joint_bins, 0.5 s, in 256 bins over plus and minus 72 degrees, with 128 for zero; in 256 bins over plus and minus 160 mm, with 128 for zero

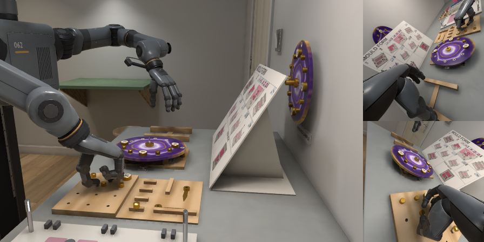R joints 94 100 -123 128 86 -18 -2, 482 -292 4, 0 -1 -100, 73 68 -1, 9, tips 17 29 107, 25 64 109, 6 43 75, -13 40 66. L joints 67 87 -70 115 -89 43 -173, 507 156 101, 0 0 -100, -80 60 0, 82, tips 17 3 124, 28 -96 124, 6 -96 125, -17 -96 121. Torso joints 626. Base. Camera 765 -876 313, -17 95 -25, 98 18 0

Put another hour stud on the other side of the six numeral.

127 127 128 127 128 129 128 0 128 131 128 127 122 128 128 128 128 128 128 128 128 128 128 128 128 128 128 218 128 128 128 128 128 128 128 128 128 128 128 128 128 128 128 128
